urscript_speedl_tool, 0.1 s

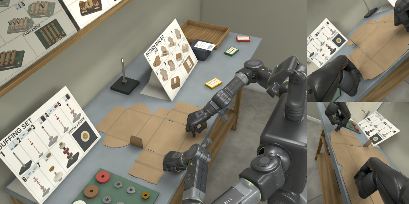R 142 1162 1153, -13 99 -2, -97 -13 -22, 0, tips 21 44 80, 18 46 124, 6 44 75, -10 41 66, -22 38 60. L 38 1146 937, -9 99 6, 78 11 -62, 0, tips 21 -44 80, 17 -47 124, 6 -43 74, -10 -40 66, -22 -38 60. Base. Camera 1177, -3 64 77, 100 4 0

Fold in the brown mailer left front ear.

speedl(in_tool([0.002, -0.004, -0.002, 0.00, 0.00, 0.00]), a=5) # right
rq_move(255) # right
set_thumb([0.000, 0.000, 0.000]) # right
set_index([0.000, 0.000, 0.000]) # right
set_middle([0.000, 0.000, 0.000]) # right
set_ring([0.000, 0.000, 0.000]) # right
set_little([0.000, 0.000, 0.000]) # right
speedl(in_tool([0.033, -0.011, -0.061, 0.00, 0.00, 0.00]), a=5) # left
rq_move(254) # left
set_thumb([0.000, 0.000, 0.000]) # left
set_index([0.000, 0.000, 0.000]) # left
set_middle([0.000, 0.000, 0.000]) # left
set_ring([0.000, 0.000, 0.000]) # left
set_little([0.000, 0.000, 0.000]) # left
set_base([0.000, 0.000, 0.00])
